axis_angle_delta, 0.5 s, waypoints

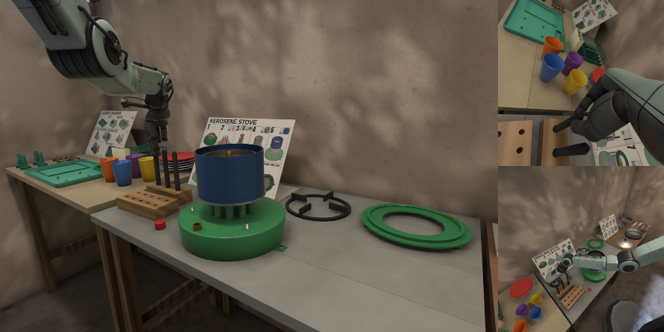R 492 609 171, 0 0 -100, 26 97 0, 3, tips 19 38 148, 22 68 150, 8 53 84, -14 49 74. Base. Camera 169 -381 357, 58 78 -25, 80 -60 -3

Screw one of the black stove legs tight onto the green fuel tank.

position: 0.3 -0.3 4.8; rotation: 0.24 -0.14 0.96 0.5; gripper: 0.0; thumb: 0.2 1.5 -0.4; index: 0.2 -1.5 -0.5; middle: 0.0 0.0 -0.7; ring: 0.0 0.1 -0.5
base: 0.0 0.0 0.0
